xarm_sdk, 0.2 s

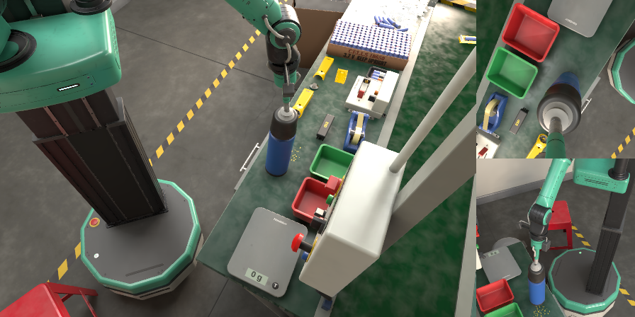R 171 582 262, 3 15 -99, -19 -97 -15, 0. Camera 687 294 908, -54 15 -83, 29 96 -1
arm.set_servo_cartesian([170.6, 581.9, 262.3, -171.2, 0.2, -11.3])
arm.set_gripper_position(0)

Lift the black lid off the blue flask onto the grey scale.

arm.set_servo_cartesian([171.2, 583.5, 261.8, -170.6, 0.3, -11.3])
